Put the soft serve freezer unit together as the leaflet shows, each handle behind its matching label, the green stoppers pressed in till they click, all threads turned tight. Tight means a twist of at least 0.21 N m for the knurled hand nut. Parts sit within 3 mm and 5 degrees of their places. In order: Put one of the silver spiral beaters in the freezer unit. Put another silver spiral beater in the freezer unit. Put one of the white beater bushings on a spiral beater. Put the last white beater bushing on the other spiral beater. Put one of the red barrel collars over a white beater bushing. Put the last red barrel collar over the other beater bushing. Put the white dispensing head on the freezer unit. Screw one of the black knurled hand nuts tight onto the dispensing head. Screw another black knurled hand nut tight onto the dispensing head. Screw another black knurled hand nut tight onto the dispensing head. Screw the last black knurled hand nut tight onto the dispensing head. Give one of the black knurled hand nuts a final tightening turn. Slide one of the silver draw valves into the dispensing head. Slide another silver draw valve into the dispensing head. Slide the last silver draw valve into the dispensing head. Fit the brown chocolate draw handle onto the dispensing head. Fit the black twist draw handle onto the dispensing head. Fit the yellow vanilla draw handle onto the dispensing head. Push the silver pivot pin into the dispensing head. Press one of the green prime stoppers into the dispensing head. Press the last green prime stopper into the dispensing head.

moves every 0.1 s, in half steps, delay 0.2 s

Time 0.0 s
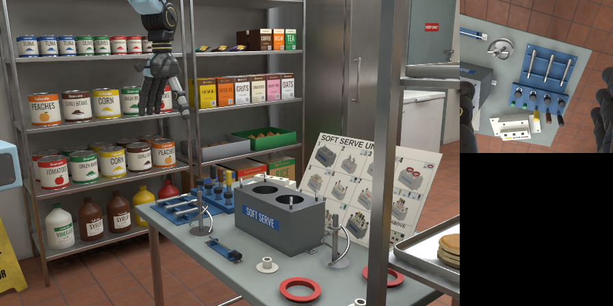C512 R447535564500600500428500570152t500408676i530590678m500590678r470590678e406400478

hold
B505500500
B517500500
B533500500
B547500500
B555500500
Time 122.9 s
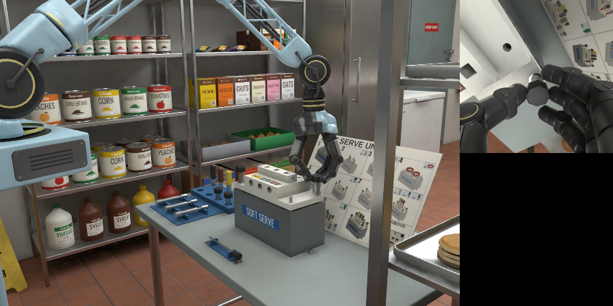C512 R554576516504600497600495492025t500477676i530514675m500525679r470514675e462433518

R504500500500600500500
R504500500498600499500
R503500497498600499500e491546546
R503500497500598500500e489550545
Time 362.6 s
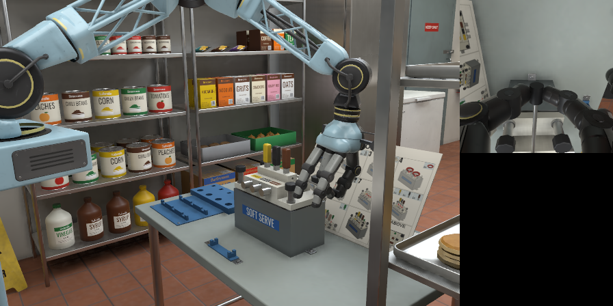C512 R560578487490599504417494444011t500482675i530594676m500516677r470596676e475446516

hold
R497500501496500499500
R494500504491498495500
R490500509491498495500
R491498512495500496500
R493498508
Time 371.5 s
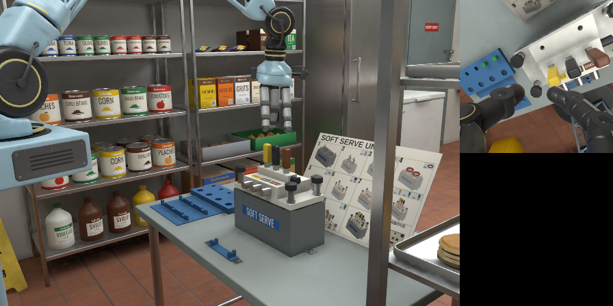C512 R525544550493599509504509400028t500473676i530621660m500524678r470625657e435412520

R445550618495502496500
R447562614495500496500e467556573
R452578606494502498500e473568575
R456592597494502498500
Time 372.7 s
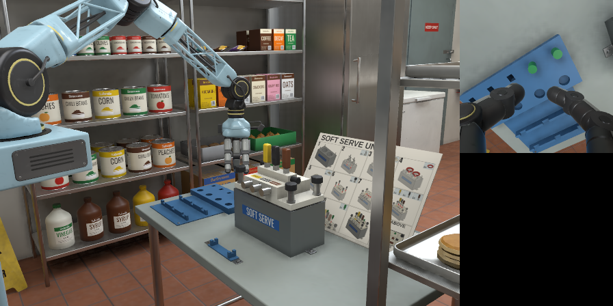C512 R500596604498600495500495400028t500473676i530621660m500524678r470625657e423455560

R501520498
hold
hold
hold
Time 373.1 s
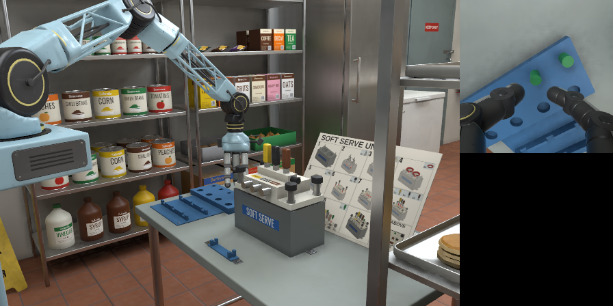C512 R500606605499600494500494400028t500473676i530621660m500524678r470625657e424462563

hold
R503524499
R505546498499500497500t500502500i500503497m500499501
R505552498t500505500m500496501
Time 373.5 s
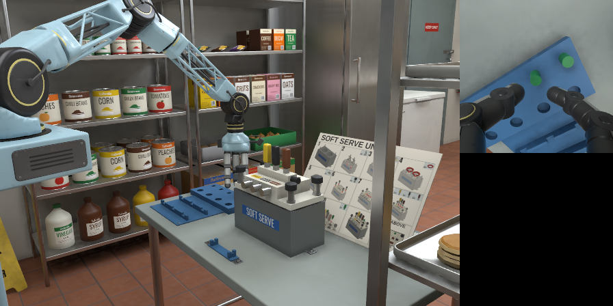C512 R500606605499600494500494400028t500473676i530621660m500524678r470625657e424462563

R504538500t500509500m500492500
R503520499t500505500i500504496m500494500
Rt500505500m500494500
Rt500504498i500504496m500493497r500499501
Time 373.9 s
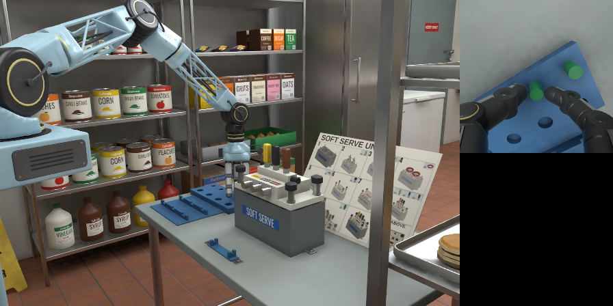C512 R501615605500600493500493400017t500478676i530620661m500519678r470625657e426469564

Rt500515494i500501499m500477489r500494505
Rt500524488i500498502m500464479r500493506
R500500500t500527487i500495504m500462478r500492506
Ri500494505m500461477r500492506
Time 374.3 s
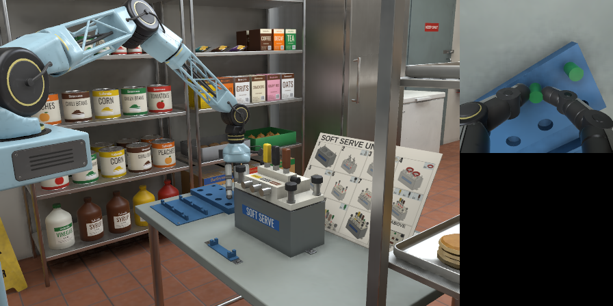C512 R501616605500600494500494400011t500481675i530619662m500516677r470622660e426469564

Rt500527487i500493505r500492506
R500496500i500494504r500492505
R500476500r500492505
R500446500m500460477r500492505
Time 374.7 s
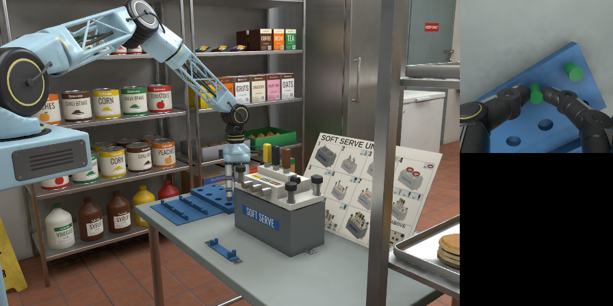C512 R501616605500600494500494400010t500482675i530610669m500516677r470612667e426469564

R503408499500494500500i500502498r500492505
R508382497500490500500r500492505
R519368495500486500500r500493503e485422473
R531368491499484502500
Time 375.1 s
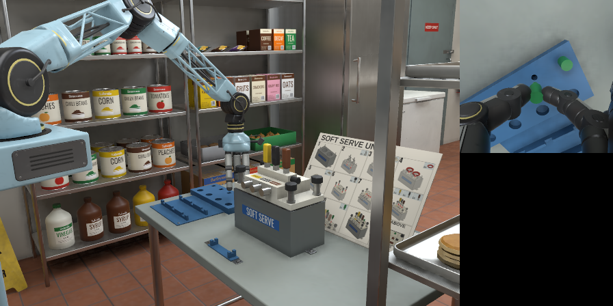C512 R501603605501600494502494400010t500482675i530603673m500516677r470602673e424462563

R558382484497480501500
R585402475497476501500r500498501
R608438460497476501500
R617468442500478500500
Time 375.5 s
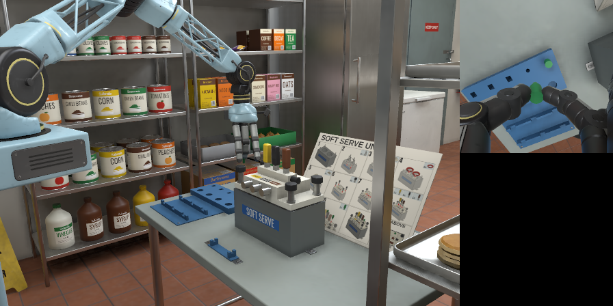C512 R510577602502600494515494401010t500482675i530602674m500516677r470596675e424447556

R607484419500482500500
R589484397500482500500
R564482381500484500500
R546482370500484500500
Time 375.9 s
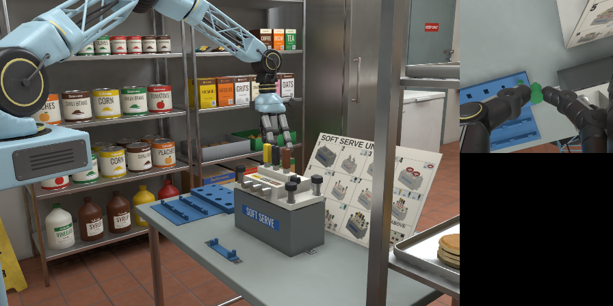C512 R532570589502600493530493405010t500482675i530602674m500516677r470595676e438445548

R532482364500484500500
R526482362500484500500
R521484364500486500500
R520488366500488500500
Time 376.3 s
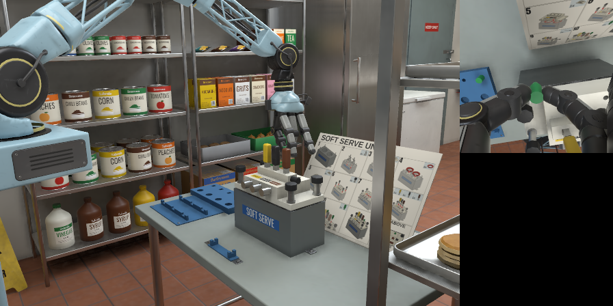C512 R541567562503600494541494409010t500482675i530602674m500516677r470595676e446436537

R519496381498488499500
R515504401498488499500
R509514437498490499500
R505518465500492500500e512504492
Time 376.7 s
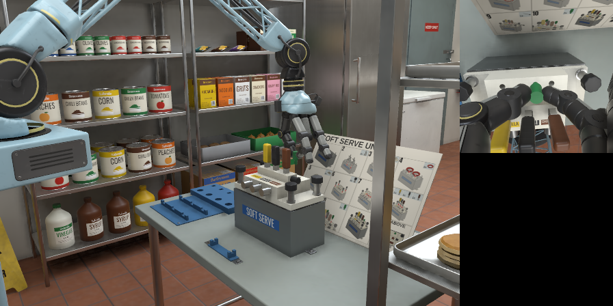C512 R544565536504600495549494413010t500482675i530602674m500516677r470595676e450426524

R501514486e506508502
Re501504503
hold
hold
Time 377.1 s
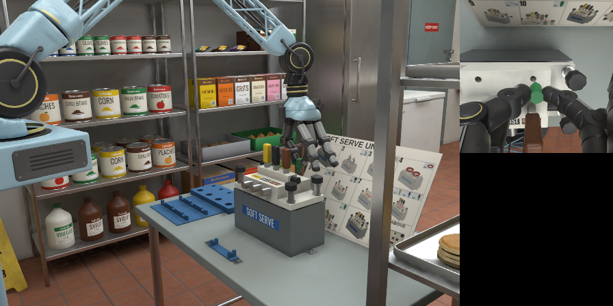C512 R545568529504600495553494416010t500482675i530602674m500516677r470595676e453426521

hold
R501504503
R501508503
R499512502
R499512502502498501500
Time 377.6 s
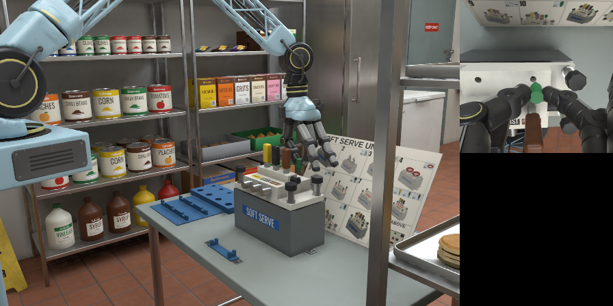C512 R545568529504600495553494416010t500482675i530602674m500516677r470595676e453426521

R499512502
R502512501
R500512500
R499512502
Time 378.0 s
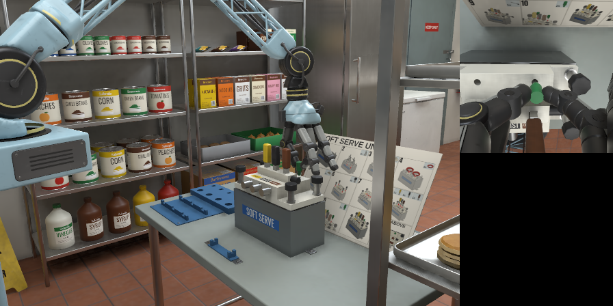C512 R545571530504600496554494416010t500482675i530602674m500516677r470595676e454427521

R500512500
R500512500
R500512500
R500510500
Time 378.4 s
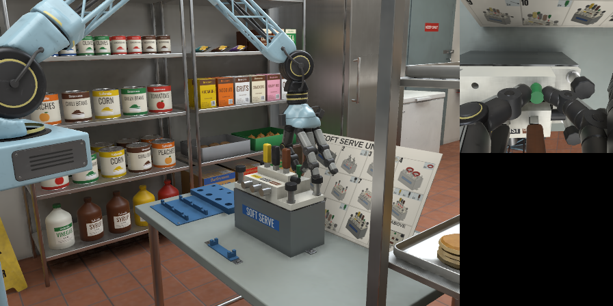C512 R545574530504600496554494416010t500483675i530602674m500516677r470595676e455428521

R500510500
R500512500
R500512500t500524488
R501514498t500522489m500463478
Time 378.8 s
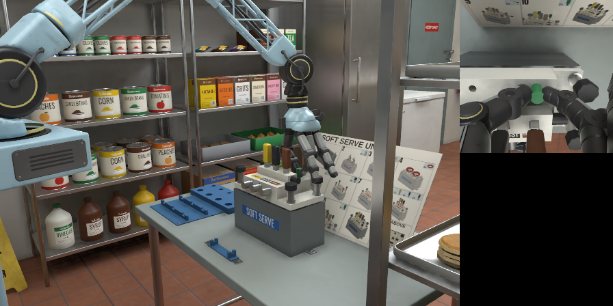C512 R545576530504600496554495416007t500484674i530602674m500514677r470595676e456430522

R503518499
R502522501
R500524500t500523489
Rt500524488m500461477
